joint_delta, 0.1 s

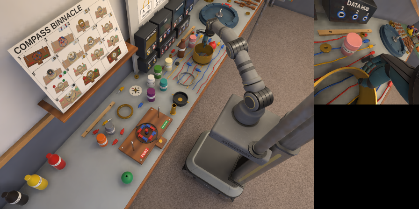R joints 30 58 -20 56 7 49 27, 499 -391 71, -10 24 -96, 34 -90 -26, 24, tips 12 21 105, 20 58 105, 6 58 105. Torso joints 528. Base. Camera 165 735 1069, 28 -45 -85, -83 -55 1

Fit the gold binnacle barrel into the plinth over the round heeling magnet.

R501526503507503467504501t500500500i500500500m500501500 B500500500
